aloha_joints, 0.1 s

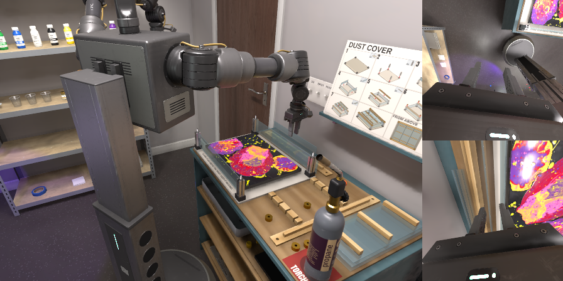R joints 83 27 -112 49 -66 13 47, 639 -361 982, 0 3 -100, -94 35 1, 30. L joints 142 38 -130 119 -67 32 -53, 451 301 1304, 0 0 -100, -60 -80 0, 50. Torso joints 917. Base. Camera -528 -733 1588, 70 53 -48, 58 -81 -3
[2.478, 0.657, -2.274, 2.074, -1.174, 0.560, -0.933, 0.45, 1.455, 0.465, -1.957, 0.862, -1.150, 0.219, 0.817, 0.27, 0.917, 0.000, 0.000, 0.000]

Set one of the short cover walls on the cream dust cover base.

[2.479, 0.658, -2.273, 2.075, -1.174, 0.561, -0.933, 0.45, 1.402, 0.382, -1.973, 0.667, -1.143, 0.258, 0.868, 0.27, 0.917, 0.000, 0.000, 0.000]
